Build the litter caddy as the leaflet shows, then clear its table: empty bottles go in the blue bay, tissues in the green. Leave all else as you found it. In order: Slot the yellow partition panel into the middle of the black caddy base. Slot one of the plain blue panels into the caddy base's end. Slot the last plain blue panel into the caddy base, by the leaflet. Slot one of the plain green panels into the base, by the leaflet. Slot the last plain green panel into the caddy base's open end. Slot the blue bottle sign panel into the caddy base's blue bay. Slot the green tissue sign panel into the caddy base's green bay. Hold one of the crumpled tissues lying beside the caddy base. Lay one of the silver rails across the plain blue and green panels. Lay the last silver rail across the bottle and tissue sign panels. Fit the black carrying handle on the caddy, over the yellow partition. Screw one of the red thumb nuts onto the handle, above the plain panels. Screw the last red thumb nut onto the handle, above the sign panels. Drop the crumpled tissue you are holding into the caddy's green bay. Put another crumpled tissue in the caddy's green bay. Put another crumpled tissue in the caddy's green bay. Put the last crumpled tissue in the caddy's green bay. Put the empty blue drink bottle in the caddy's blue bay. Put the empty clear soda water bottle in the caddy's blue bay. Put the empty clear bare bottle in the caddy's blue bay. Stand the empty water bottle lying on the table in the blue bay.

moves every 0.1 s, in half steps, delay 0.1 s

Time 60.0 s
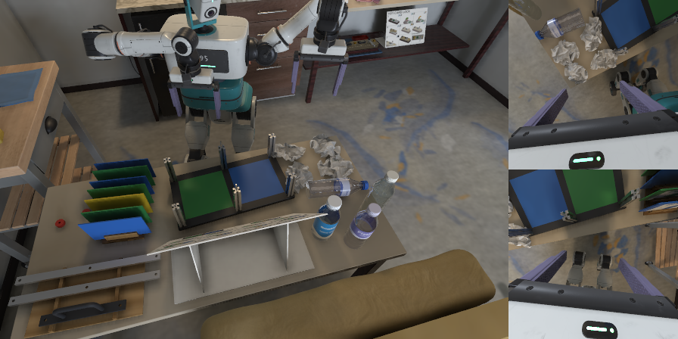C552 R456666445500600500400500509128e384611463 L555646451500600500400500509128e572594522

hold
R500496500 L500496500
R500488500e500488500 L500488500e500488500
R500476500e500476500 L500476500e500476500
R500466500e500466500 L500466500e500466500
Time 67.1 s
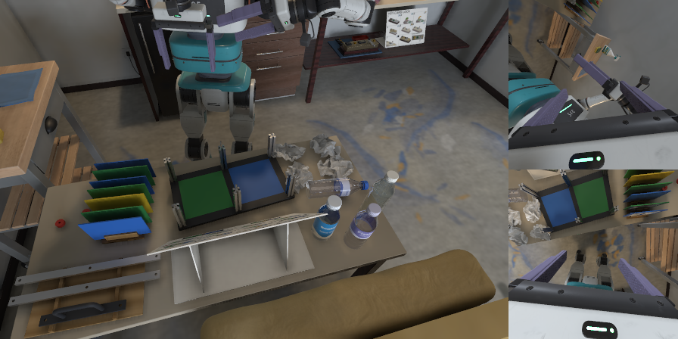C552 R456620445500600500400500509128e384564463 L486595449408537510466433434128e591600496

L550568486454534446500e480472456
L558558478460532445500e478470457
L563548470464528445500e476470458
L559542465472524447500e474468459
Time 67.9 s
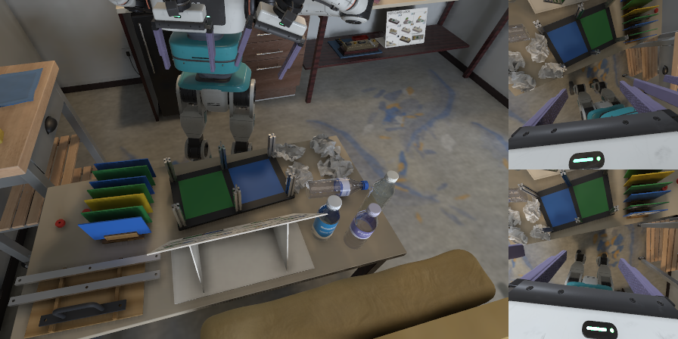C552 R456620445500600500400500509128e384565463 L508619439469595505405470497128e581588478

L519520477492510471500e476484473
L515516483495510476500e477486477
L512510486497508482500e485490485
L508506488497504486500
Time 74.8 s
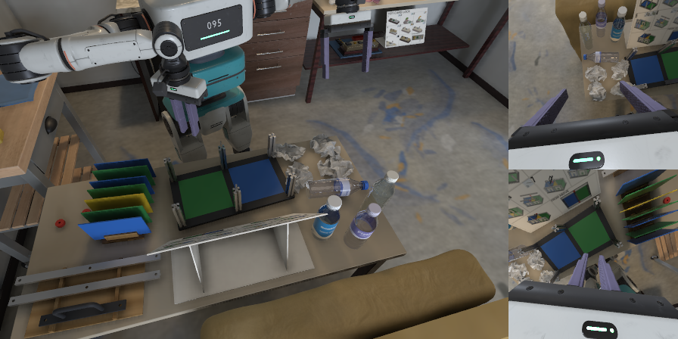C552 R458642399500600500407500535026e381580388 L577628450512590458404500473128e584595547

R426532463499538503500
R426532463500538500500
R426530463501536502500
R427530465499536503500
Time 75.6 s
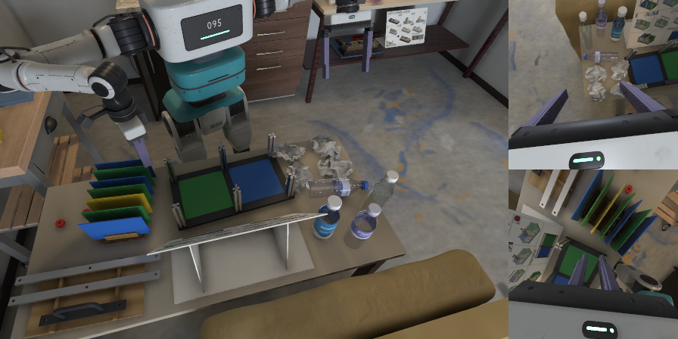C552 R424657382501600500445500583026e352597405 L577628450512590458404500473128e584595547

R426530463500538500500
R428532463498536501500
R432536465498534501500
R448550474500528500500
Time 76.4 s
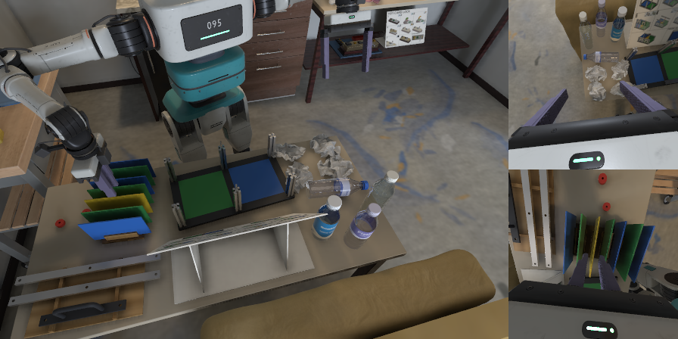C552 R399675369500600501486499599026e342605418 L577628450512590458404500473128e584595547

hold
hold
hold
R495510498
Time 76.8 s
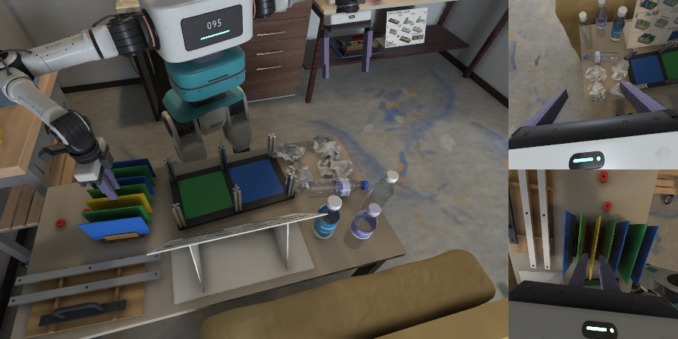C552 R399678369500600500485500599026e342605418 L577628450512590458404500473128e584595547

R490522496499502498500
R488532496
R490536498
R494538500
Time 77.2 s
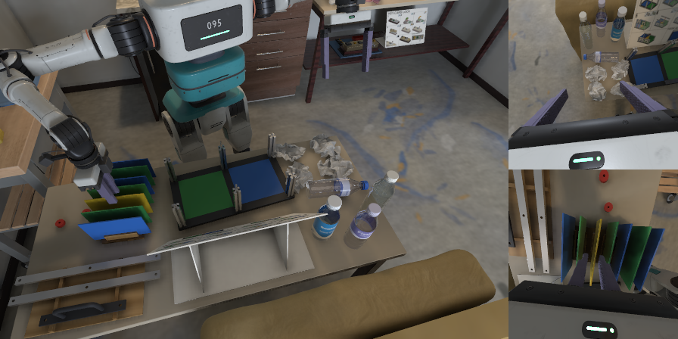C552 R397683368500600500486500599026e342605419 L577628450512590458404500473128e584595547

R498536501
R500530500
R500522500500500500474
R500514500
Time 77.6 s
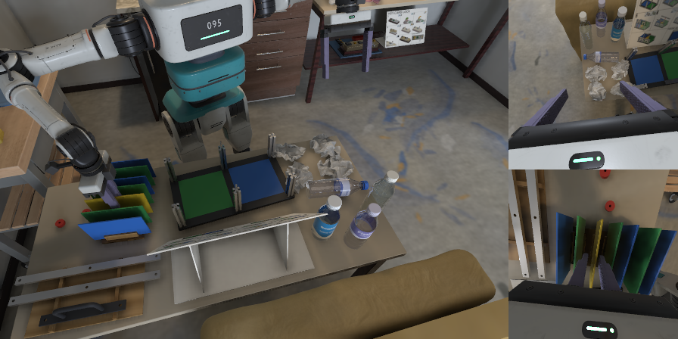C552 R396690368500600500486500599026e342605418 L577628450512590458404500473128e584595547

hold
R500502500
hold
hold
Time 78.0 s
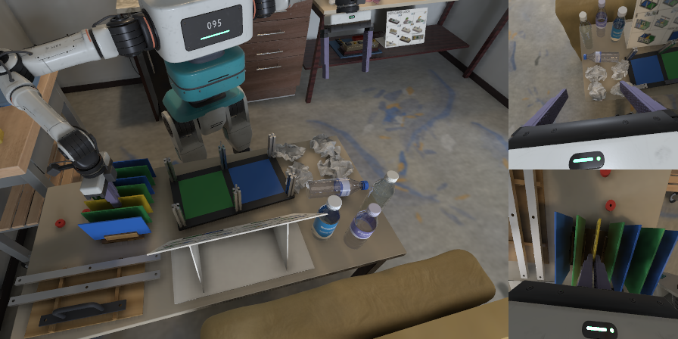C552 R396691368500600500486500599003e343605417 L577628450512590458404500473128e584595547

hold
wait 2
R500482500
R500458500
R502430499
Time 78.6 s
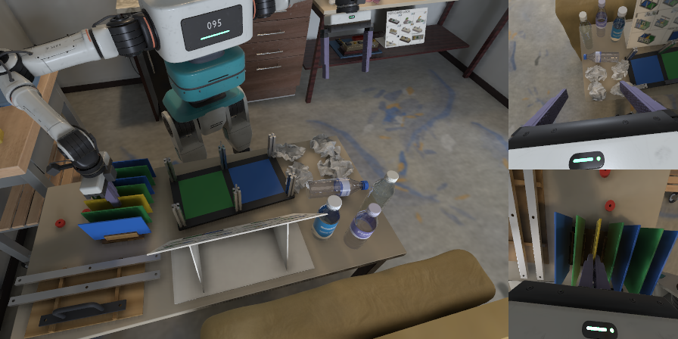C552 R396690368500600500486500599003e342605418 L577628450512590458404500473128e584595547

R502408499
R500398500
R500394500
R505396502500502500500
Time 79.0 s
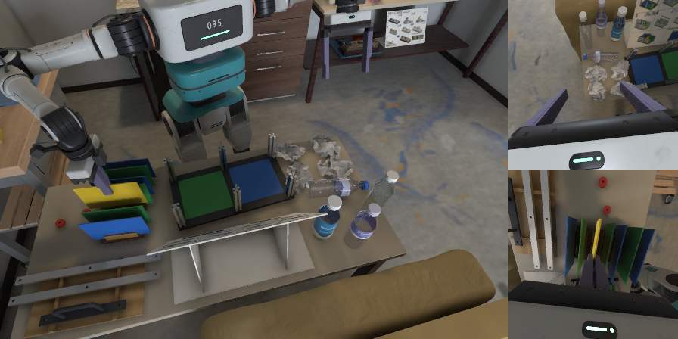C552 R396671368501600500486500599003e341605420 L577628450512590458404500473128e584595547

R515404505500506500500
R535428511501516502500
R555454518501526502500
R572478522500532500500
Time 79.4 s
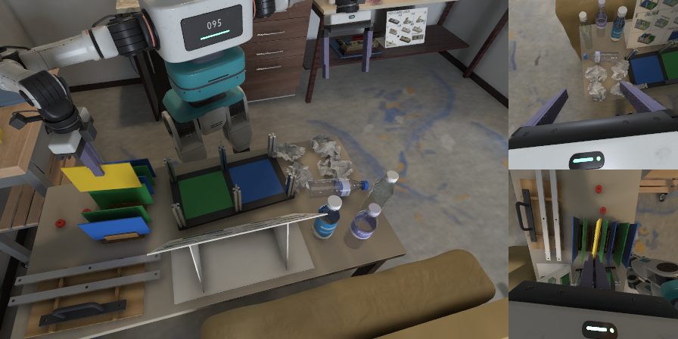C552 R400651370500600499492501600003e343603416 L577628450512590458404500473128e584595547

R582494525500536500500
R582498527502538499500e536472457
R582498527501538497500e541468457
R582498527499538498500e546468455
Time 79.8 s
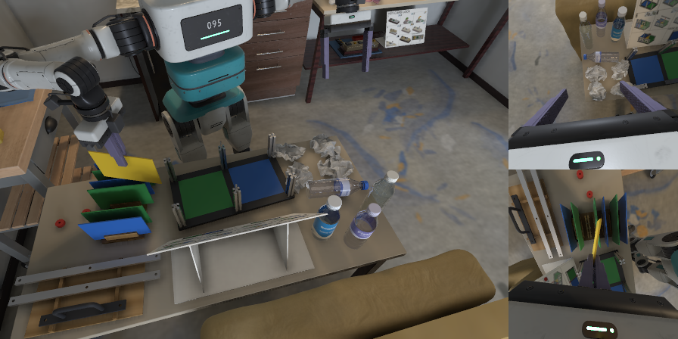C552 R417648375499600500519500598003e351597406 L577628450512590458404500473128e584594547

R582498527499538498500e551470455
R584498526499538498500e558464457
R582498527499540498500
R582496527499540498500
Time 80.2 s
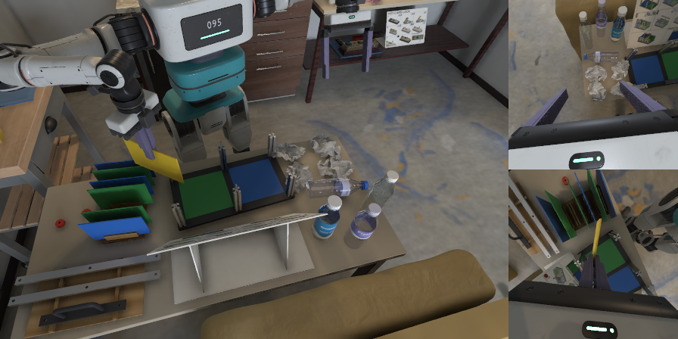C552 R435648381500600499546501589003e362590396 L577628450512590458404500473128e584595547

R582496527502538499500
R582496527502538499500
R582496525499538498500
R582498527499538498500
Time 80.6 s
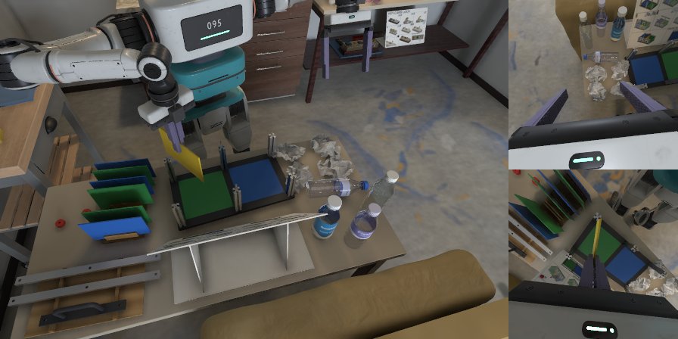C552 R454647387499600500570500571003e379583387 L577628450512590458404500473128e584595547

R582498527499538498500e582470483
R584496526499538498500e582470490
R580498525499536498500e579478493
R566508523499532498500e568488496
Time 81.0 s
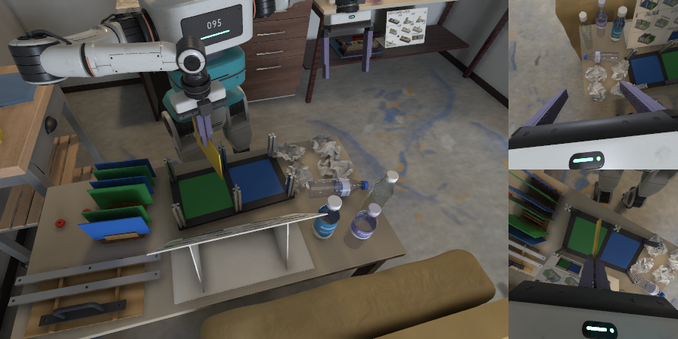C552 R472646393500600500587500548003e398577384 L577628450512590458404500473128e584595547

R552516515499524498500e553496498
R529524507502514499500e532506498
R512528504
R503518501499502498500
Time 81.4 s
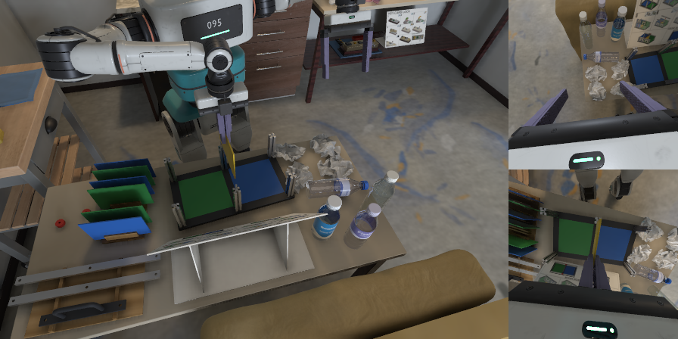C552 R483650397500600500595500531003e410575383 L577628450512590458404500473128e584595547

hold
hold
hold
hold
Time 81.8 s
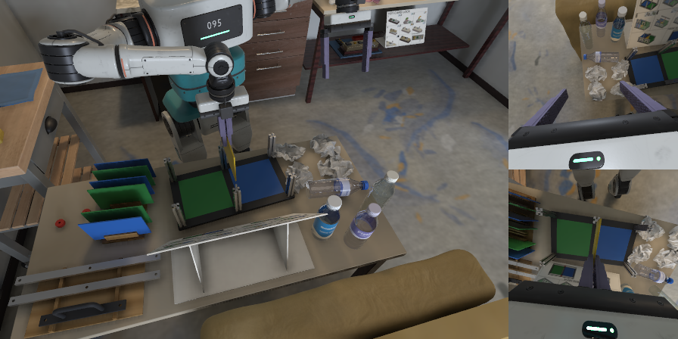C552 R484652397501600500595500531003e410576383 L577628450512590458404500473128e584595547

R497504499500498500500
R497508497
R497512499
R500512500
R500510500
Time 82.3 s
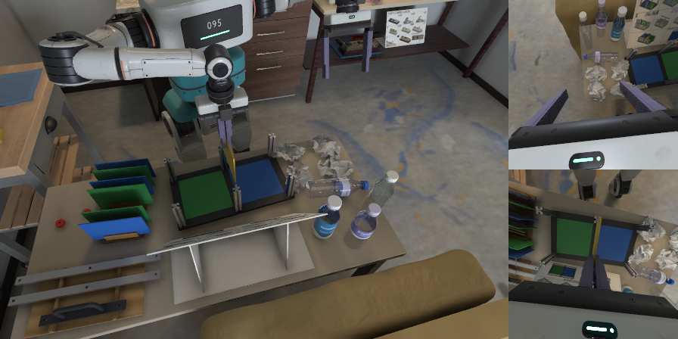C552 R483654397501600500595500531003e410577382 L577628450512590458404500473128e584595547

R500510500
R500510500
R500510500
R500510500
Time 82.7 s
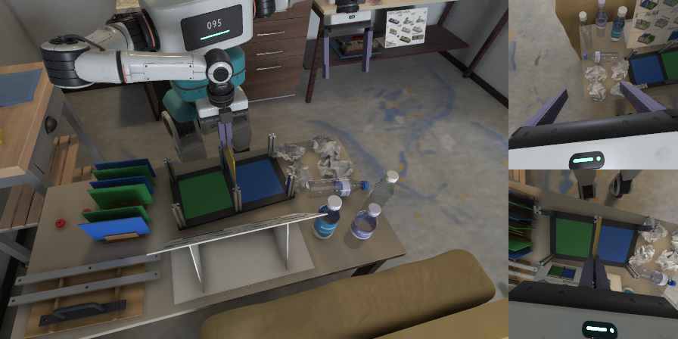C552 R483656397501600500595500531003e410578382 L577628450512590458404500473128e584595547

R500510500
R500510500
R500512500
R500512500
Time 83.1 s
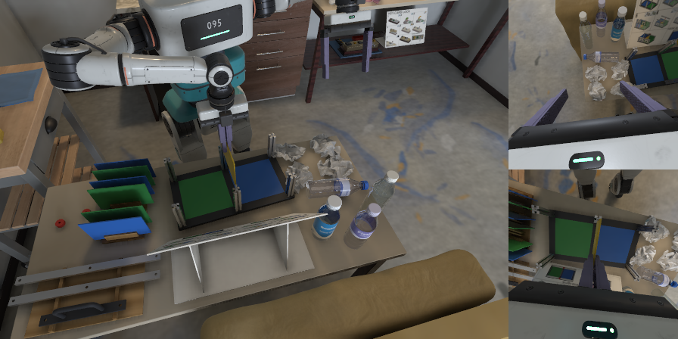C552 R483658397501600500595500531003e410579382 L577628450512590458404500473128e584595547

R500510500
R500510500
R500510500
R500510500
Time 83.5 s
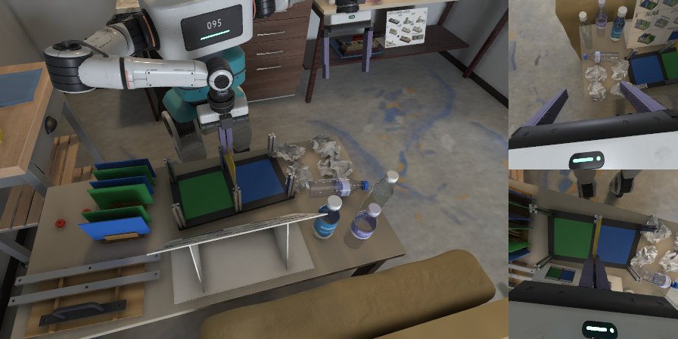C552 R483661397501600500595500531003e411581381 L577628450512590458404500473128e584595547

R500508500
R500504500
hold
R500500500
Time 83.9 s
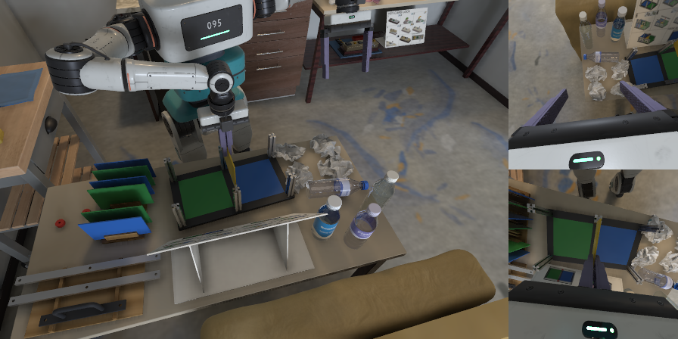C552 R483663397501600500595500531003e411581381 L577628450512590458404500473128e584595547

hold
R500502500
R500514500
R500530500
R500544500
R500554500
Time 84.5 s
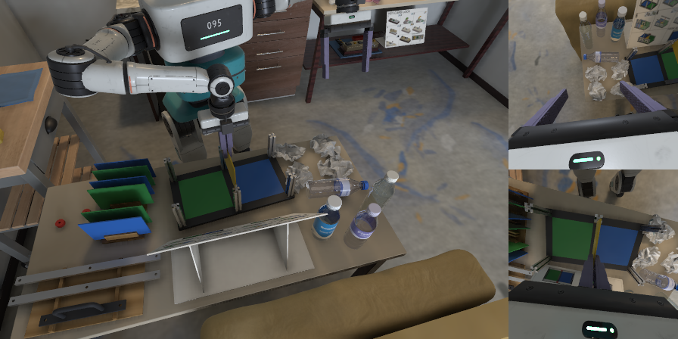C552 R483666397500600500595500531003e411583381 L577628450512590458404500473128e584595547

R500560500
R500560500e514522497
R500554500
R500548500
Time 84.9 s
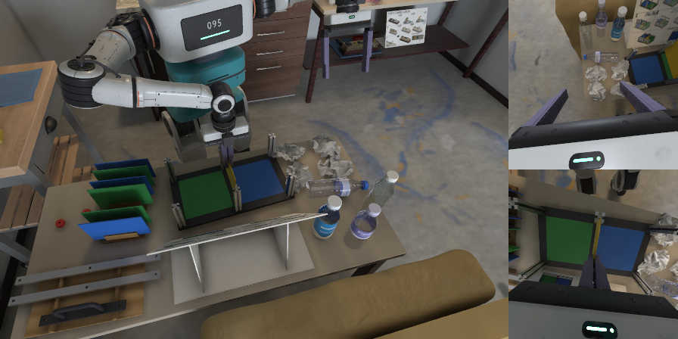C552 R483679397500600500595500531003e414589380 L577628450512590458404500473128e584595547

R500536500
R500522500
R500516500
R500514500
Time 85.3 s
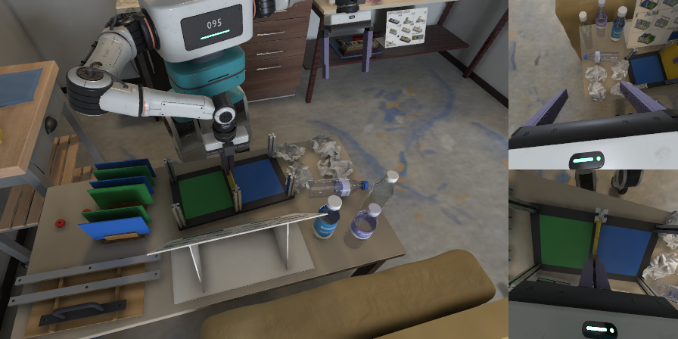C552 R483687397500600500595500531003e415593379 L577628450512590458404500473128e584595547

R500508500
hold
hold
R500500500500500500521
hold
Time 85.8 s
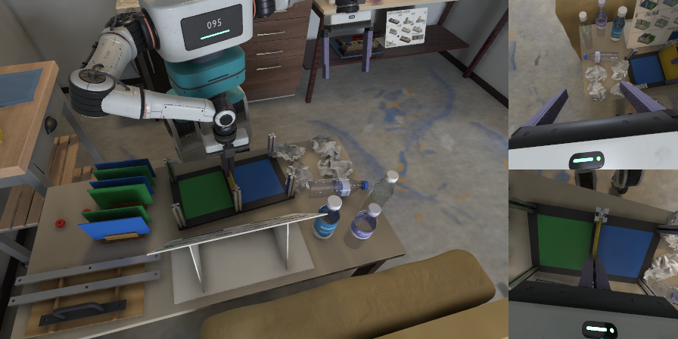C552 R483689397501600500595500531003e415594379 L577628450512590458404500473128e584595547

hold
hold
hold
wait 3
R500480500
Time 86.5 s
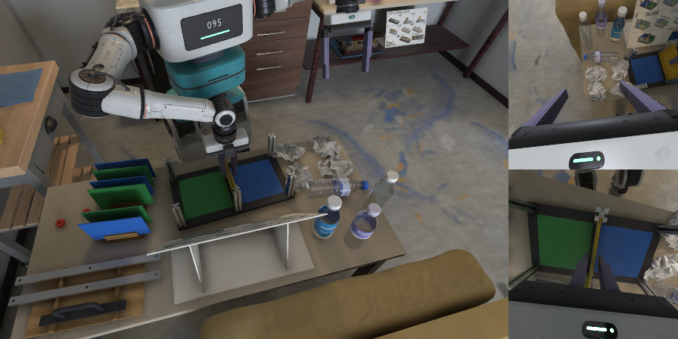C552 R483689397501600500595500531024e415594379 L577628450512590458404500473128e584595547

R500458500
R500434500
R496418500501498502503
R484422492501492502500
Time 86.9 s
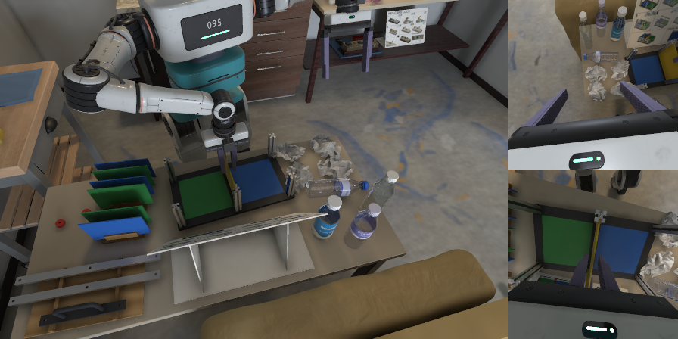C552 R483681397501600500595499531024e414590380 L577628450512590458404500473128e584595547

R468438481500484500500
R447464470500474500500
R430486462500468500500e421500509
R423498456501464502500e418504512
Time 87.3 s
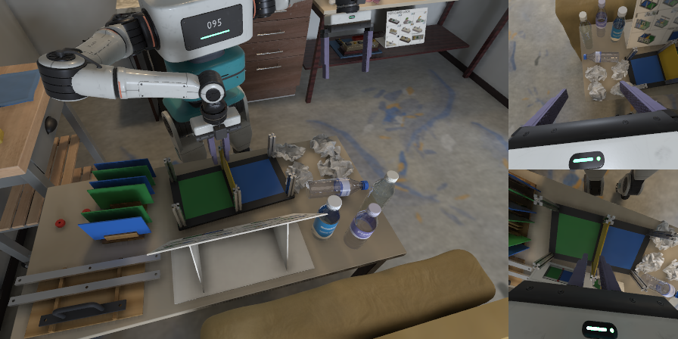C552 R476667393501600499590500543027e403585381 L577628450512590458404500473128e584595547

R423500456501462502500e420510516
R422502457501462502500e420514520
R422500457501462502500
R422500457501462502500
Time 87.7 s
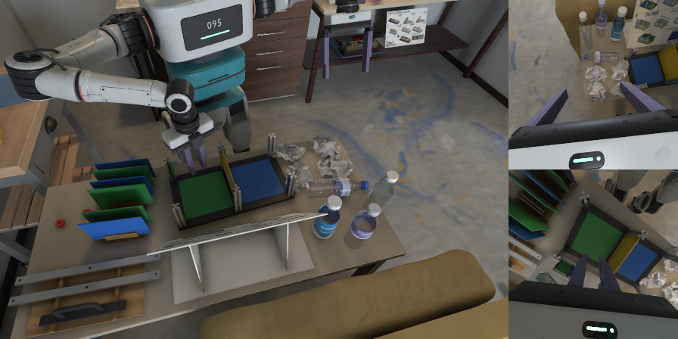C552 R459667383501600500575500566027e385587384 L577628450512590458404500473128e584595547

R421500455500462500500
R421500455500462500500
R422500457499462503500
R423500456499462503500
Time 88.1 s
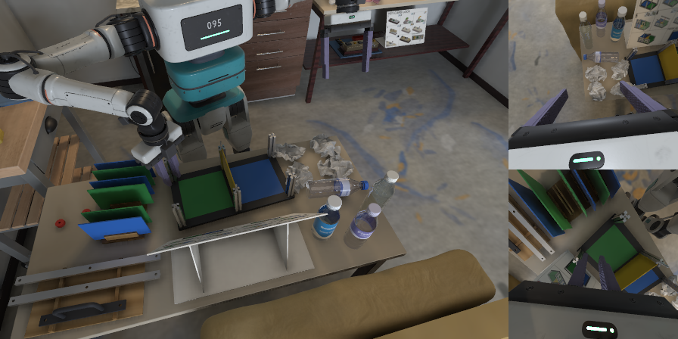C552 R442667373501600501553499585027e369592391 L577628450512590458404500473128e584595547

R423500456500462500500
R422500457500464500500
R422500457499462503500
R423500456499462503500
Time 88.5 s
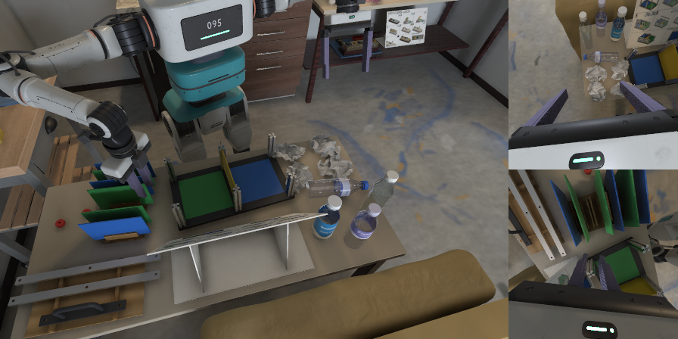C552 R424667363501600500527499596027e358596399 L577628450512590458404500473128e584595547

R423500456501462502500
R424502458500464500500
R429508460500466500500
R447528470498474501500
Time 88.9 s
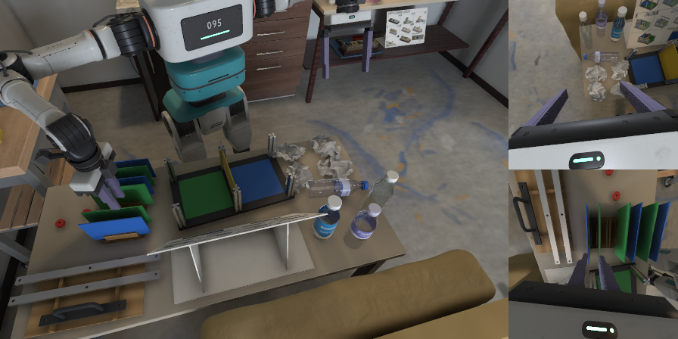C552 R408667354500600500499500600027e352599404 L577628450512590458404500473128e584595547

R466544481498484501500
R484544492499492503500
R496536495
R502520499
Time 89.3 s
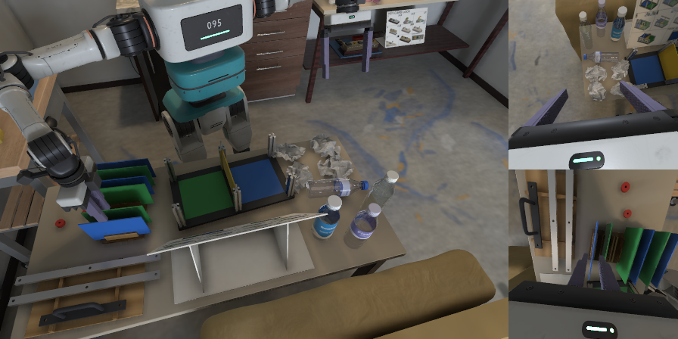C552 R399675349500600500485500599027e351600406 L577628450512590458404500473128e584595547

R500506500500500500500
hold
hold
R502518504499500498500
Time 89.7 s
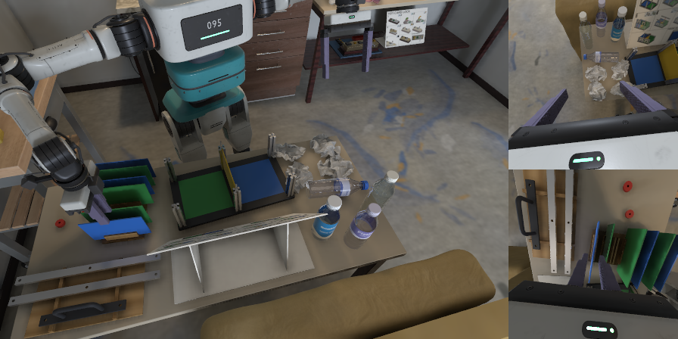C552 R399677349499600500485500599027e351600405 L577628450512590458404500473128e584595547

R500536506
R500544504
R501546502
R500542500500502500500
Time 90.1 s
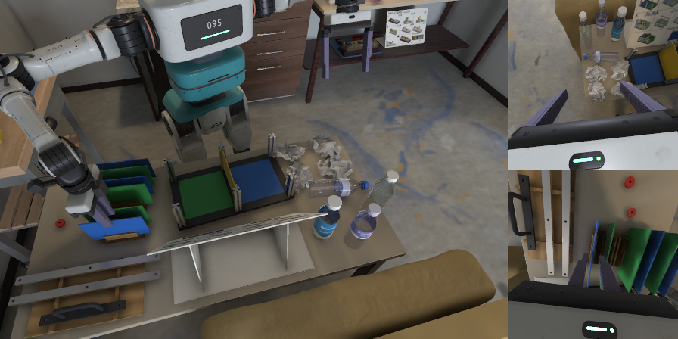C552 R399684350500600500485500599027e351601405 L577628450512590458404500473128e584595547

R500534500500502500473e506496493
R500520500e505494496 Le497494503
R500508500
hold
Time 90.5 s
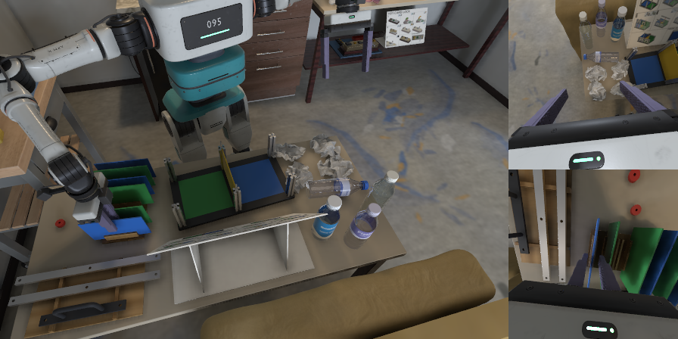C552 R399691350500600500486500599027e353601404 L577628450512590458404500473128e584594547

R500500500
hold
hold
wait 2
R500482500
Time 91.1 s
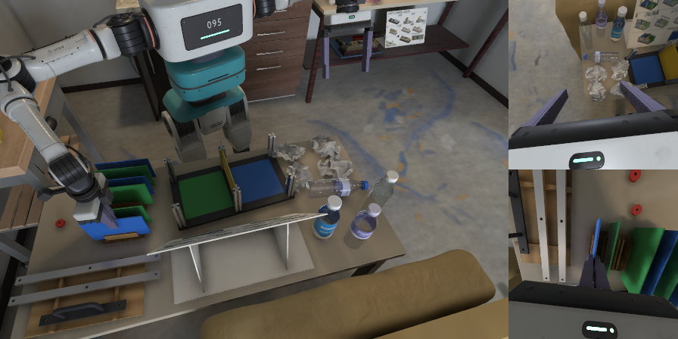C552 R399691350500600500486500599003e353601404 L577628450512590458404500473128e584594547

R500458500
R500430500
R500408500
R500396500
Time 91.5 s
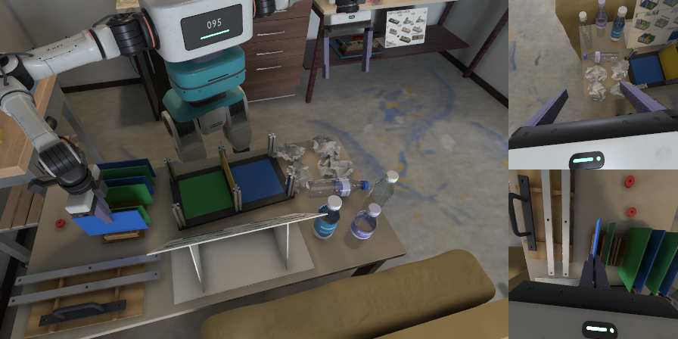C552 R399680350500600500486500599003e351600406 L577628450512590458404500473128e584594547

R501392502
R506396504
R516404508500504500500
R540428518500512500500
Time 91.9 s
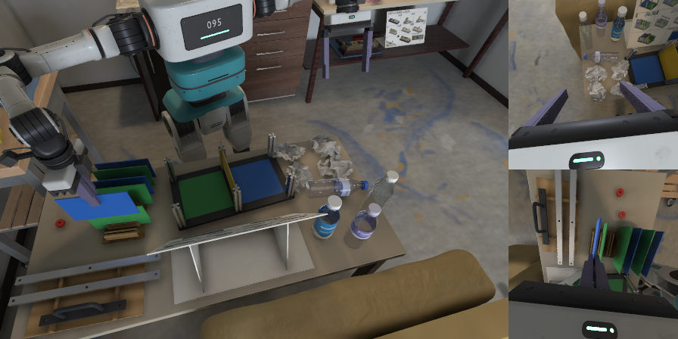C552 R400657350500600499486501599003e350599407 L577628450512590458404500473128e584594547

R563456528500520500500
R583480539502526499500e527474476
R594494545502530499500
R599496546500530500500
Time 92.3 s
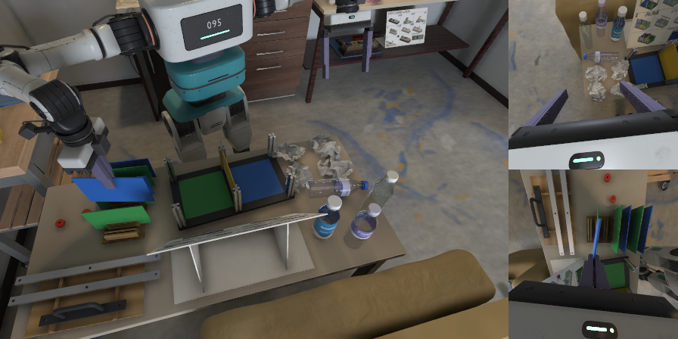C552 R415648357500600500503500600003e354595402 L577628450512590458404500473128e584594547

R600500548500530500500
R602498547501532497500
R602498547501532497500e561466464
R600498548501532497500
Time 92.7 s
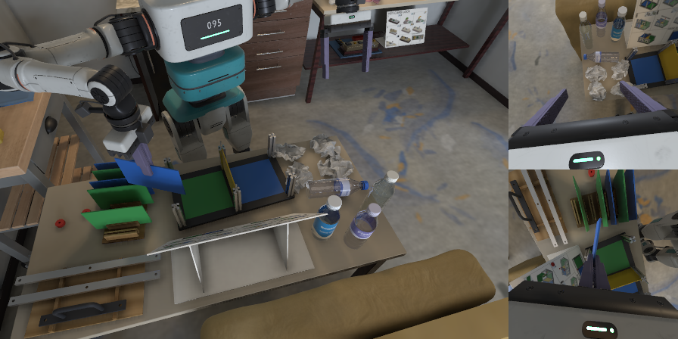C552 R437648368500600500526500597003e365589394 L577628450512590458404500473128e584594547

R600496548500532500500
R600498548500530500500
R600498548499530498500
R602496547501532497500e589470480
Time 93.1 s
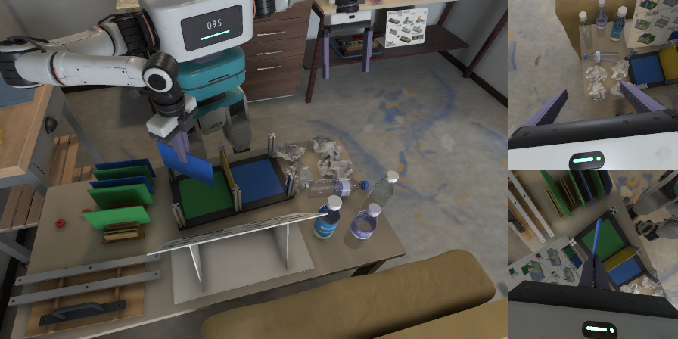C552 R459647379499600500548501588003e382581387 L577628450512590458404500473128e584594547

R600496548501532497500e594470487
R599498546499532498500e596474493
R600498548499530498500
R600496548499530498500
